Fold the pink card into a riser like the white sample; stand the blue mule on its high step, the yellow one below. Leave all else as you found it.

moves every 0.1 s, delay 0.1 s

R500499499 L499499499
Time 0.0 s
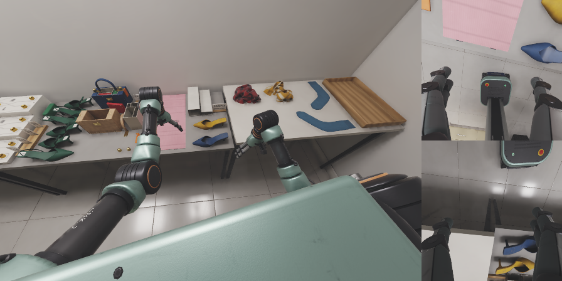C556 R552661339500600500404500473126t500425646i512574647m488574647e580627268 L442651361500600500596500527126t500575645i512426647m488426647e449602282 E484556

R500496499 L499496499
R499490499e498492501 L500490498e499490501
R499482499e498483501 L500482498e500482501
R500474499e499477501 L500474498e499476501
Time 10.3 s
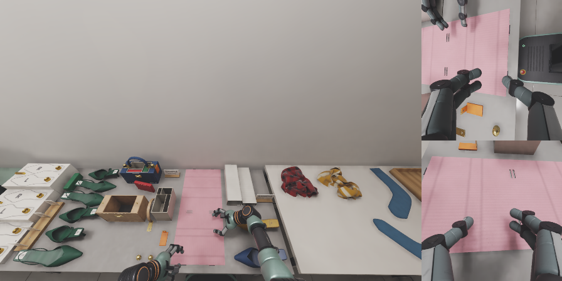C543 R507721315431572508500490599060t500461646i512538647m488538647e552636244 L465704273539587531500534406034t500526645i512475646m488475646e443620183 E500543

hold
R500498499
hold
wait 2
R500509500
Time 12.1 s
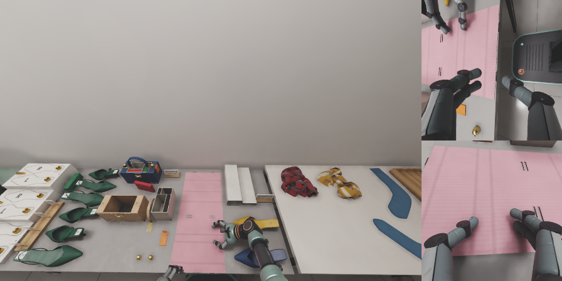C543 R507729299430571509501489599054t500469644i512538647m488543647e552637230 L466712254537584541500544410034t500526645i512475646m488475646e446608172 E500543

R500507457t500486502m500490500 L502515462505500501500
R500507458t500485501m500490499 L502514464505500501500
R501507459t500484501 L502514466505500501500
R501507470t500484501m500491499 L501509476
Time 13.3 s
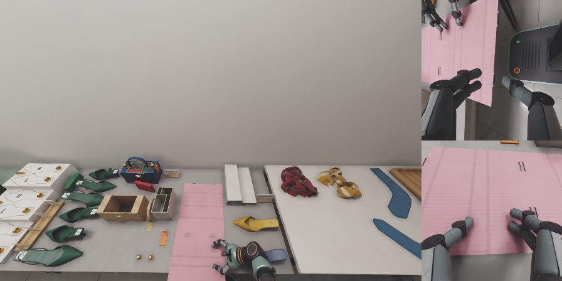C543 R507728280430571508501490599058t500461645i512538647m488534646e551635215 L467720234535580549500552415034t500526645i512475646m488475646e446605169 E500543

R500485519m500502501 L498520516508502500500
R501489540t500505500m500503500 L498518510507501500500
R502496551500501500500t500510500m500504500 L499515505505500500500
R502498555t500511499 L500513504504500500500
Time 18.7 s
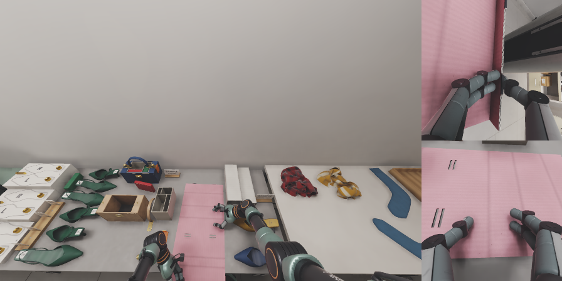C543 R508728326430571508502491600060t500461646i512538647m488538646e554632265 L467728254547565441498433426000t500519645i512506641m488501643e440637233 E500543

Lt500479490i500505497m500504496
hold
hold
L500496498500500499500
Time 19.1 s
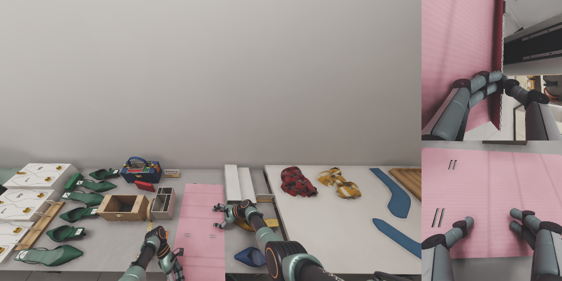C543 R508728326430571508502490600060t500461646i512538647m488538647e554632265 L467728255551558437498427431000t500520646i512508640m488503643e439637238 E500543

L500488496505501500500
L500483495507501499500
Rt500501500 L501473500508501499500
L501461507509502500500t500481491i500507497m500508496
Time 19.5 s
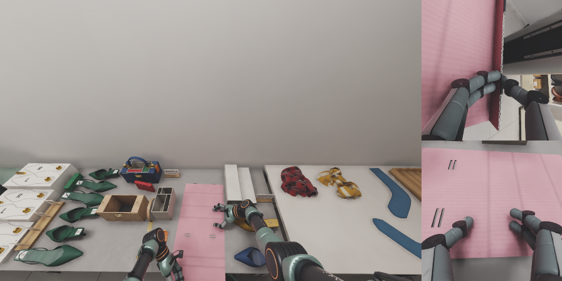C543 R508728325430571508502491600060t500461646i512538647m488538646e554632264 L467723254550565443498435424000t500518645i512505641m488499642e439637223 E500543

L502455518509501500500t500482491i500509496
Rm500503501 L502455529506500498500
L502462541502499497500t500481491i500512494m500510495
R502511496 L502470550499498496500
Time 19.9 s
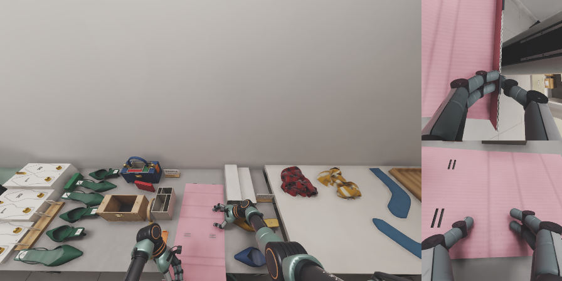C543 R508728326430571508503491600060t500461645i512538647m488538647e554632265 L467706263549572451498444417000t500517644i512504642m488500642e439636220 E500543

L502481556497497495500i500514493m500509496
L502491558495496494500
L502501554494496494500i500516492m500506497
L502510545493497496500i500517489
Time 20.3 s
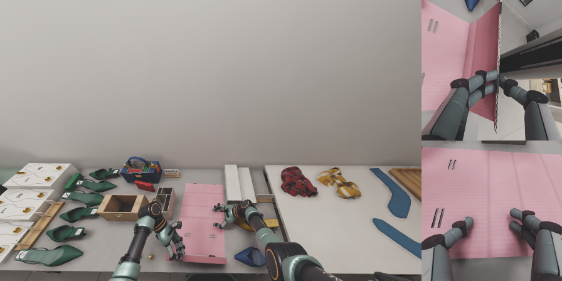C543 R508728326430571509503490599060t500461645i512538647m488538646e554632264 L468699284557565450498440420000t500517644i512502644m488502642e436637241 E500543

Rt500501501 L502516537493498497500
L502520525493498498500i500520487m500503498
L501524508493499500500i500521486m500502499
L500528492493501502500
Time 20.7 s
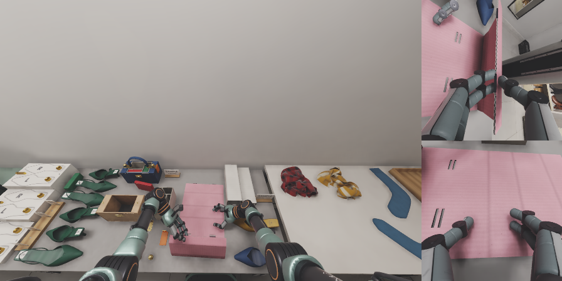C543 R508728325430571509503490599060t500461645i512538647m488538646e554632264 L468704297561557445497432427000t500518644i512499645m488503641e436632262 E500543

L500532483493501502500t500478491i500516492m500504498
L499533479494501502500
L500524485
Lt500478491i500520489m500505497
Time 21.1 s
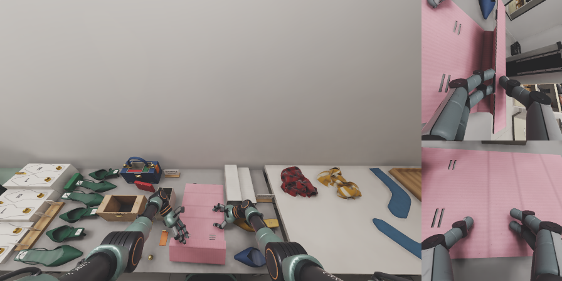C543 R508728325430571509502490600060t500460646i512538647m488538646e554632264 L468712293560551438497424436001t500518644i512496647m488503642e437628272 E500543

hold
Rm500503501
hold
L500505495502501501500t500488496i500513494m500504498
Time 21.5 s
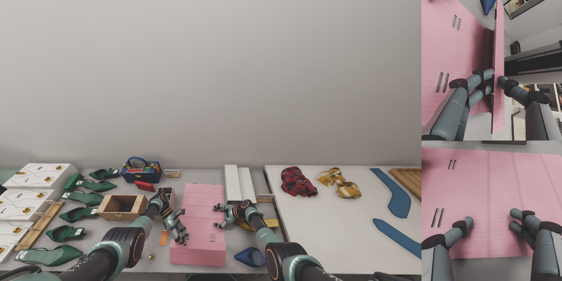C543 R508728325430571509502490600060t500461646i512538647m488538646e554632264 L468713293560551438498424435000t500517644i512496647m488503642e437628272 E500543

L500500492504501501500t500498499i500502499m500501499
Rm500504501 L500495488506501500500t500501500i500499500m500499500
Rt500502501 L500492486507501500500t500502500i500497500m500497500
L500491486507501500500t500503500i500496500m500496500
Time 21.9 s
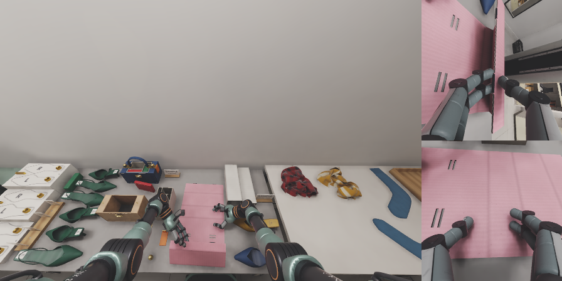C543 R508728325430571508502490600060t500460646i512538647m488538646e554632263 L468711291559554440498427432003t500519644i512495648m488502642e437632263 E500543

L500491487508501501500t500506500i500491499m500490501
L500491488508501501500t500517501i500479499m500476504
L500492489507501501500t500528500i500473499m500468504
Rt500501500 L500492490507501500500t500537498i500469500m500464503
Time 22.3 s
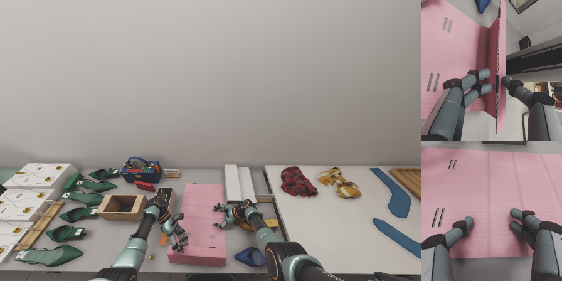C543 R508728325430571508502491600060t500461646i512538647m488538646e554632264 L468706286557562446497436423030t500531645i512482647m488487644e437637245 E500543

L500492492507501500500t500531498i500470500m500469502
Rm500503502 L500493493507501500500t500525500i500470500m500468501
L500494494507500501500t500517501i500471499m500471500
L501494494508500501500t500508502i500479500m500475499
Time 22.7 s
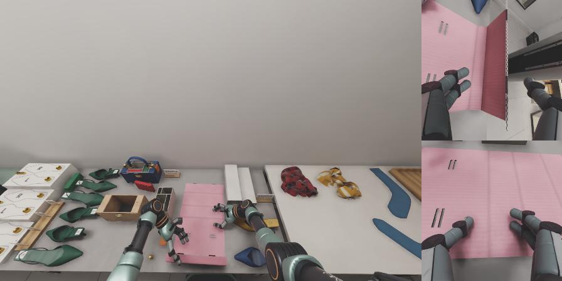C543 R508728325430571509502490599060t500461645i512538647m488538647e554632264 L468703283556568453497445417106t500569644i512446647m488447648e437637235 E500543

L502496495509501501500
Rm500504501 L504499497510501500500t500501500i500493499m500492499
L507503500513501500500t500501500
L509507503517501501500
